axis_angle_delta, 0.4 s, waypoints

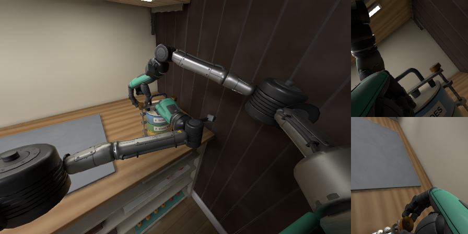R 611 -75 195, 0 0 -100, 55 84 0, 18, tips 15 29 124, 24 62 125, 5 63 124, -10 40 62, -21 40 56. L 566 -162 164, 70 11 -71, -70 -12 -71, 0, tips 22 -44 80, 17 -51 125, 6 -44 74, -10 -40 66, -23 -39 59. Base. Camera 148 -34 461, 74 -32 -59, -36 -93 5

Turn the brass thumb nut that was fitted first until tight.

right position: 0.2 -0.1 -0.7; rotation: -0.03 0.00 -1.00 14.1; gripper: 0.3; thumb: 0.4 3.6 -1.6; index: -0.4 -1.8 -0.7; middle: 0.0 -1.6 -0.7; ring: 0.0 0.0 -0.3; little: 0.0 0.1 -0.3
left position: 0.2 0.0 -0.4; rotation: 0.25 0.96 0.10 0.4; thumb: 0.1 0.0 0.1; index: -0.1 -0.1 0.0; middle: 0.0 0.0 0.0; ring: -0.1 0.0 0.1; little: 0.0 0.0 0.0
base: 0.0 0.0 0.0
